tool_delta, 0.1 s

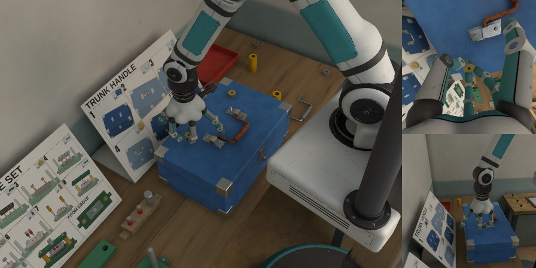R -88 1011 888, 0 100 -1, -27 -1 -96, 20, tips 0 -18 146, 89 -29 145, 11 14 146, -11 14 147, -90 -29 145. Base. Camera 1213, -4 75 66, 100 5 0

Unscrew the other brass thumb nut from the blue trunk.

R491507519500500542485t500508496i500500500m495495497r504493496l500500500 B500500500
